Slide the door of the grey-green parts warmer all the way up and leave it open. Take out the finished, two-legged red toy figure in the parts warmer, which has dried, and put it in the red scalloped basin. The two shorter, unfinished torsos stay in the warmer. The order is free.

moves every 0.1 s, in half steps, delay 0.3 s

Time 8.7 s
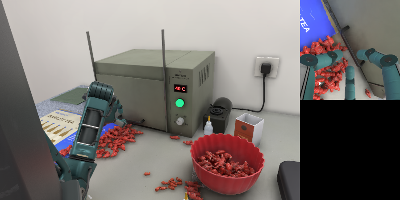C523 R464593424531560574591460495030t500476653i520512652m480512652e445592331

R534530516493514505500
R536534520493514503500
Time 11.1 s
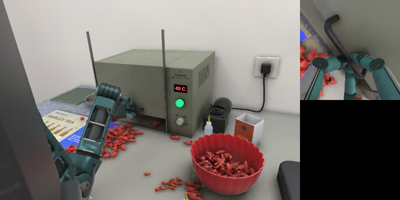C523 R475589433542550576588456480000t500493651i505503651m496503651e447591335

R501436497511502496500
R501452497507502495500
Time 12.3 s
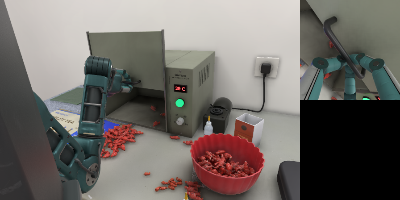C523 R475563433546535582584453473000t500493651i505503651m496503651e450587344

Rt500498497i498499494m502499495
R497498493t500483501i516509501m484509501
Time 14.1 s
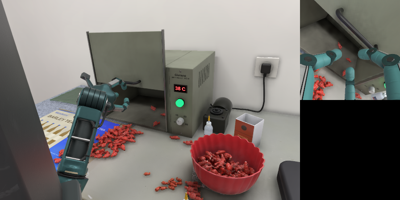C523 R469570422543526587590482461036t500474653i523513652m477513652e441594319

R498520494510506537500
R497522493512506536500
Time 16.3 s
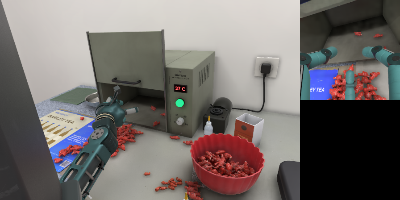C523 R472588426532532589554571455054t500464653i530518652m469518652e435594306

R517518547505522528500
R514518546504522526500
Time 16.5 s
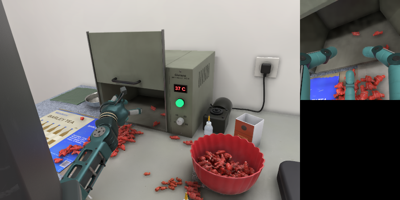C523 R475590431535534587542577452055t500464653i531518652m469518652e437594310

R514520546504522526500
R512522547502524527500
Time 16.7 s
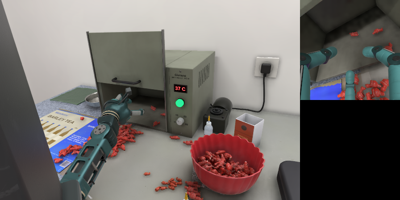C523 R477592436538537585530582451055t500464653i531518652m469518652e439594315

R512524551502524527500
R511524556501524525500
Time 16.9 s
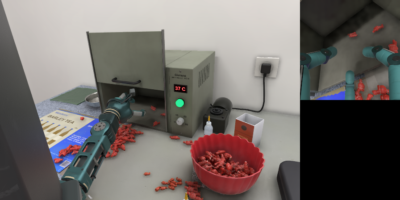C523 R478594440541539582518585450055t500464653i531518652m469518652e440594320

R511520560501524525500
R513516566500526526500
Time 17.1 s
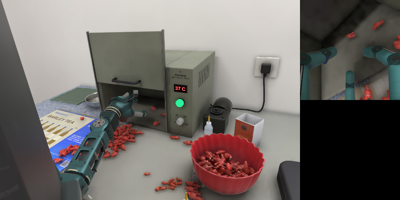C523 R480596445544543579505586450055t500464653i531518652m469518652e441593325

R515510570499526524500
R515504571496524523500
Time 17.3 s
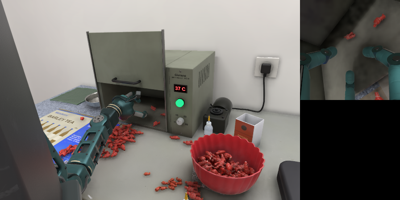C523 R481599451546547575493587451055t500464653i531518652m469518652e442592332

R513502561495520519500
R513502549493514516500
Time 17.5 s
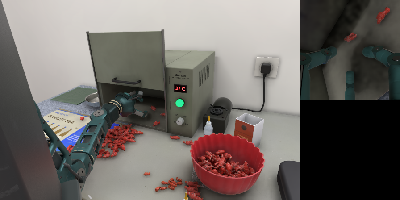C523 R483600458549551571480585452055t500464653i531518652m469518652e442589341

R513508533492508512500
R514510525493504509500
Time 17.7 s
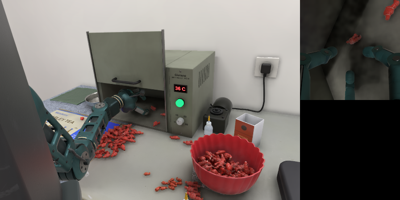C523 R484601466550556566469583453055t500464653i531518652m469518652e442585351

R510514513494502507500
R505514507
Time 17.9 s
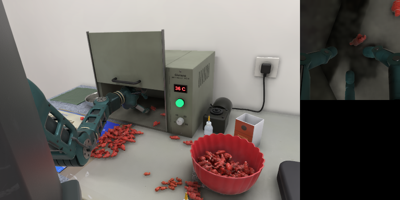C523 R485601470550560562463580453055t500464653i531518652m469518652e443580359

R503510503
hold
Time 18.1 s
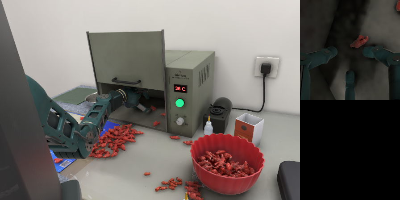C523 R487603472549563560460578451055t500464653i531518652m469518652e444577363

hold
R512502504i501501501
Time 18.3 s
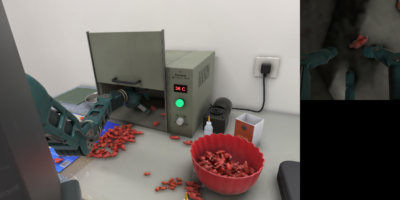C523 R487604473549564560459577451054t500464653i530517652m469518652e444576364

R522498506
R530498510i502501501m499501501
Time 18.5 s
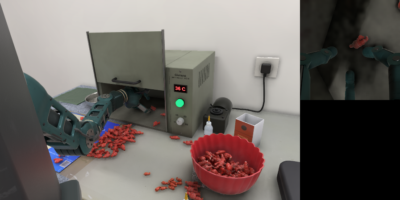C523 R487604473549564560459577451054t500464653i530517652m469518652e444576364

R529498512
R527498515
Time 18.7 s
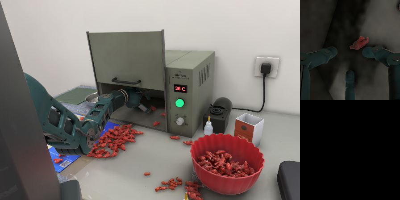C523 R489604473549564560459577451054t500464653i530517652m469518652e444576365

R526500518
R522500523m501500500
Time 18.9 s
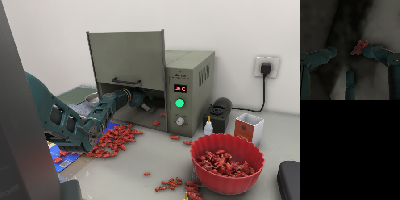C523 R492604474549564559459577451055t500464653i531518653m469518653e446575366

R517500528i500500499
R510500530
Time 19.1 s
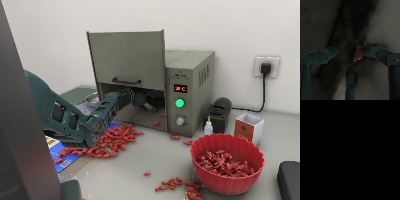C523 R495604476549564559459577451056t500464653i531518653m468518653e447573368

R503500529t500504500i497498500m503498500
R496500506t500506500i494497501m505497500
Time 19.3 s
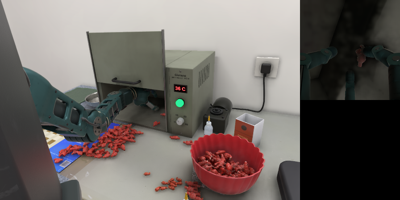C523 R497604478549564560459577451055t500464653i531518653m469518653e449570371

R493500481t500506500i496498501
R488504464t500506500i495497500m505497500
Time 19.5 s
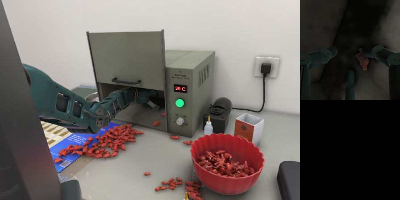C523 R498604482549564559459577451055t500464653i531518652m469518653e450566375

R485500461t500504499i495497498m505497498
R485502463t500513495i483490493m516491493
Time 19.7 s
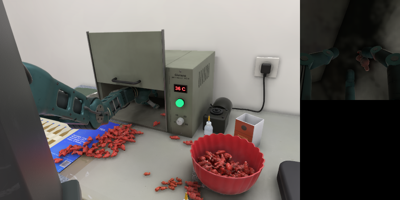C523 R497604482549564559459577450047t500469653i528516653m472516653e450564376

R489502472t500503499i496498499m503498499
R493502483t500508498i491495497m509495497
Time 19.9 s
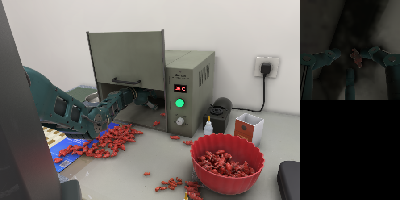C523 R496604478548564560459577451041t500472653i526515653m475514653e449569372

Rt500494502i507504503m493504503
Rt500494502
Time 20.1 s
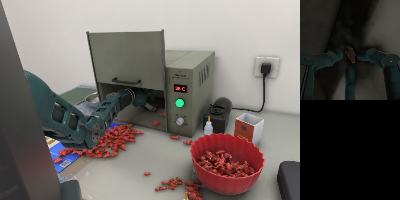C523 R495604474548564560459577451023t500479650i517510649m483510649e448573367

Rm493504503
hold
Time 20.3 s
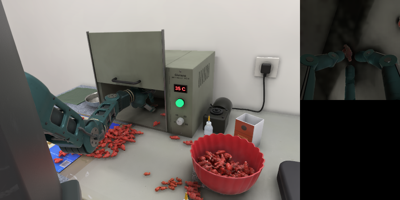C523 R494604473549564560459577451020t500481650i515509649m484509649e447575365

R498502505498504501500
R496502512498508501500
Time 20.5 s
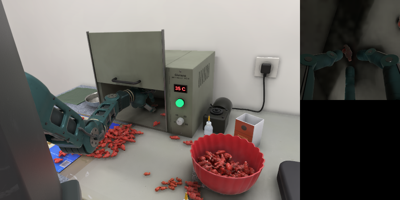C523 R494604473549564560459577451033t500475652i521512652m479512651e447575365

R495502515500510500500
R497504514500510500500t500503500i498499500m502499500
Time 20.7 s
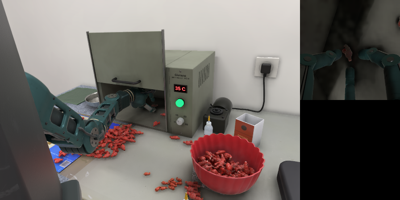C523 R494605473549564559459577451036t500474652i522513652m477513652e447575365

R505504513500508500500t500505500i496498500m504498500
R510504513m504498500
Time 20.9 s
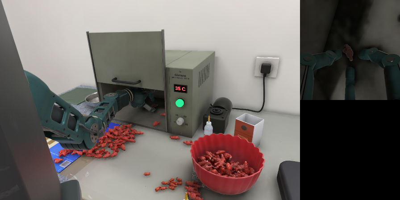C523 R493605474550565557457576451036t500474652i523513652m477513652e447574367

R509504507500502500500t500505500i497498500m504498500
R503504503t500505500i497498500m504498500
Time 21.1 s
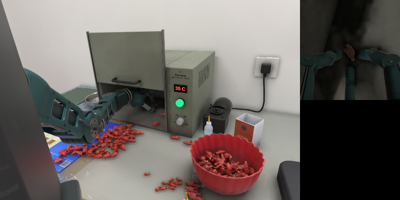C523 R493605476552564556456576453033t500475652i522513652m478512652e446571370

R500504500t500505500i497498500m504498500
R499504498t500505500i497498501m504498500
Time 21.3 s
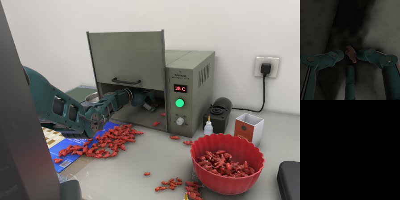C523 R495605477553564555455577454027t500478652i519511652m481511652e447569373

Rt500505500i497498501m504498500
Rt500505500i497498500m504498500
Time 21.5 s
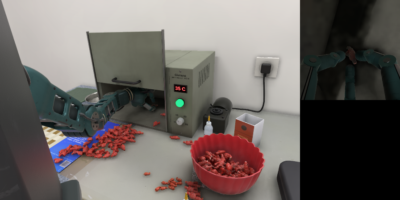C523 R495606477553564555455577454021t500482652i517510652m484509652e447568373

Rt500505500i496498500m504498500
R498502501t500505500i496498500m504498500
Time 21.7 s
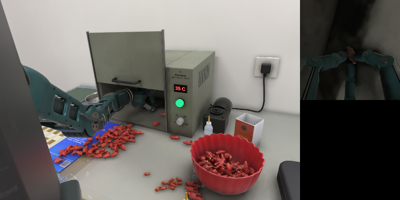C523 R495606477553564555455577454016t500485652i515508652m486508652e447568373

Rt500505500i496498500m504498500
Rt500505500i501500500m499500500
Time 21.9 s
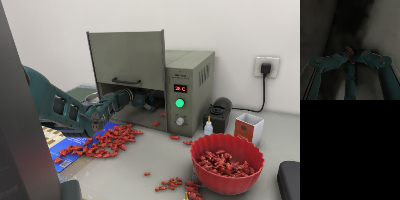C523 R495606477553564555455576454010t500488652i513507652m488507652e447568373

R500502500t500501499i497498498m503498498
Rt500501498i496497497m505497497
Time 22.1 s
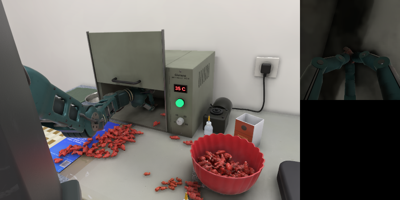C523 R495606477553564555455577454006t500491652i511506652m490506653e447568373

Rt500502498i494497498m506497498
Rt500503499
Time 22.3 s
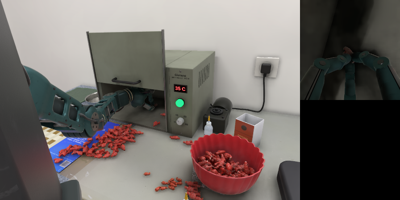C523 R495606477553564555455577454005t500493653i511506653m489506653e447568373

hold
R500500500
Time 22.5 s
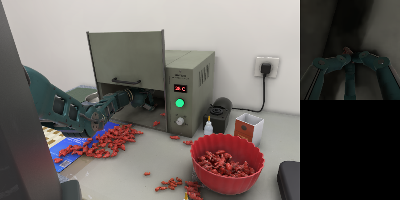C523 R495606477553564555455577454004t500493652i510506652m490506652e447568373

R500494500503500497500
R497486499506500493500
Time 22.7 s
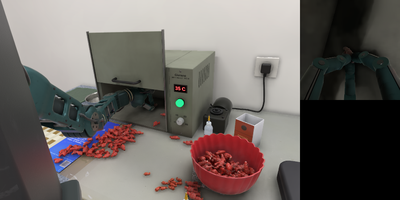C523 R495606477553564555455577454003t500493652i510506653m490506653e447568373

R497480497508500493500
R496482495507500495500
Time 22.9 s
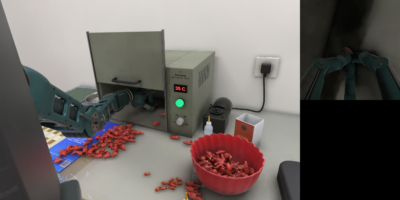C523 R495606477553564555455577454003t500493652i510506653m490506653e447568373

R497488497
R500496500501500497500
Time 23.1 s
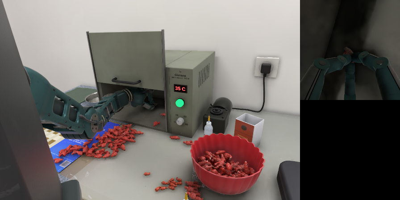C523 R494604477555561557457579456003t500494652i510506653m490506653e446569372

Rt500501499
R500500500
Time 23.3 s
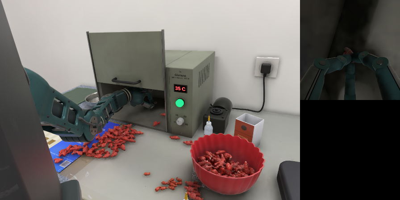C523 R494603476556559558459581458003t500494652i510506653m490506653e446570371

R500500496
R499500481503496497500
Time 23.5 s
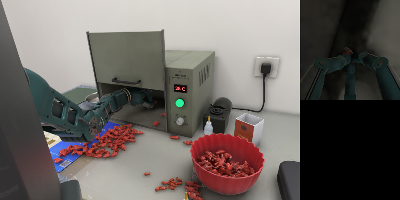C523 R494602476556559558459581458003t500494652i510506653m490506653e446570371

R501502463508492493500
R500500440512490491500i495497497
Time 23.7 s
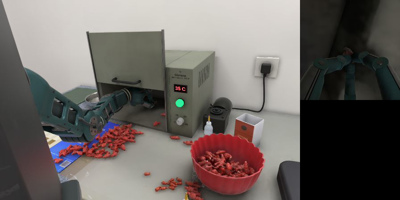C523 R494602476557559558459581458003t500494652i510506653m490506653e446570371

R501494420513486489500t500501500m505497497
R500488401513484489500
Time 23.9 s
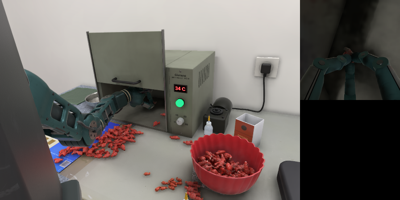C523 R494602474556557560461582458003t500494652i510506653m490506653e446572369

R499484393513484489500
R500482390511484489500
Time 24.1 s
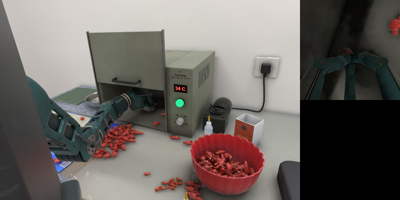C523 R494602467556552564466585460003t500494652i510506653m490506653e445579361

R500480390508484493500
R500476392505484496500
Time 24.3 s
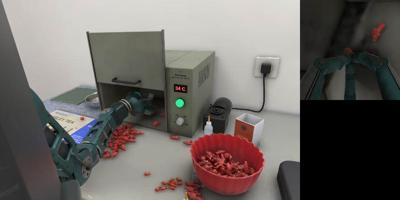C523 R494601457554547570472588462003t500494652i510506653m491505653e445586348

R502474396503486497500
R504472406502488499500
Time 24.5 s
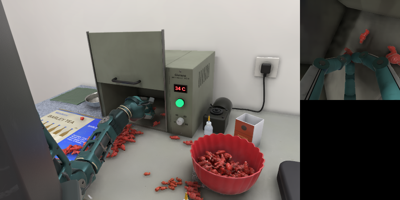C523 R494599445551543575477590464003t500494652i510506652m491505653e444591335

R507472413502490499500
R510468416500492500500
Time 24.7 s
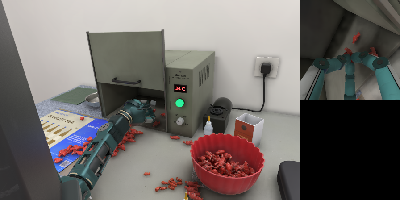C523 R493596434547541578480591464003t500494652i510506652m491505653e442593323

R519466411496494500500
R527462405493494503500
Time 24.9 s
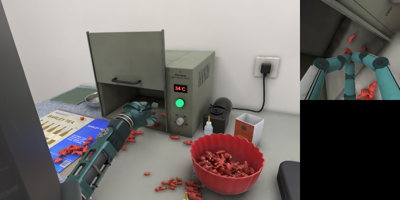C523 R494593424544541580482591463003t500494652i510506652m491505653e439594314

R535464404491498506500
R544468410490500506500
